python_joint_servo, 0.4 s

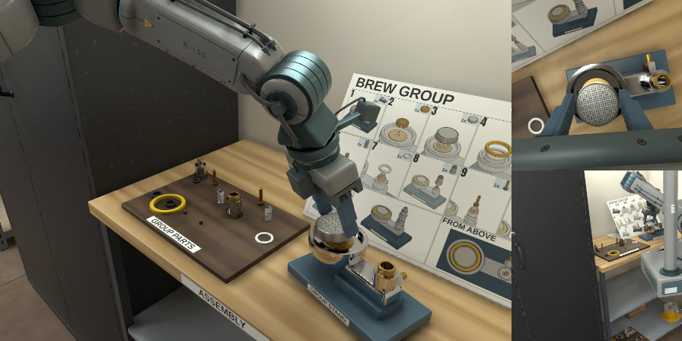R joints -45 61 -68 96 81 55 121, 681 37 123, 37 6 -93, 16 -99 0, 54. Torso joints 574. Camera 412 -429 468, 26 85 -45, 96 -29 0
arm.servo_j([-0.777, 1.062, -1.185, 1.684, 1.417, 0.956, 2.105])
arm.gripper.move(0.054)
torso.move(0.574)

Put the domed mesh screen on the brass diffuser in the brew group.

arm.servo_j([-0.760, 1.083, -1.173, 1.640, 1.412, 0.953, 2.145])
arm.gripper.move(0.048)
